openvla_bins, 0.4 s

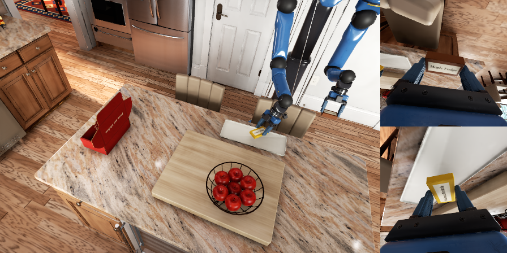R 428 21 1402, -44 73 52, 43 69 -59, 54. L 853 -86 1416, -19 89 41, 93 30 -23, 83. Base. Camera 1123, 4 -67 -75

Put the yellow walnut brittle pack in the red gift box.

128 62 156 131 98 90 141 128 128 128 128 128 128 219 128 128 128
